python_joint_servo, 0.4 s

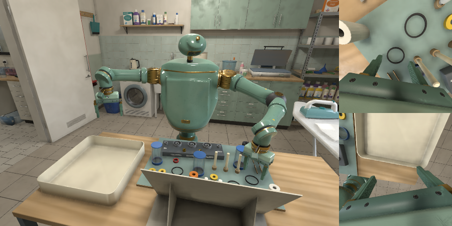R joints 103 73 -86 109 137 -123 55, 424 -385 1092, 1 0 -100, 41 -91 1, 110. L joints 79 53 -83 82 111 -98 20, 527 358 923, 1 0 -100, -64 -77 0, 70. Torso joints 355. Base. Camera 1211 115 1479, -90 -19 -40, -21 98 0
right.servo_j([1.792, 1.271, -1.495, 1.907, 2.396, -2.143, 0.960])
right.gripper.move(0.110)
left.servo_j([1.380, 0.916, -1.446, 1.429, 1.930, -1.718, 0.343])
left.gripper.move(0.070)
torso.move(0.355)
base.move(0.000, 0.000, 0.000)

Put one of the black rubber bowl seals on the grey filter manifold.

right.servo_j([1.792, 1.272, -1.495, 1.907, 2.396, -2.143, 0.960])
left.servo_j([1.340, 0.894, -1.476, 1.386, 1.877, -1.628, 0.296])
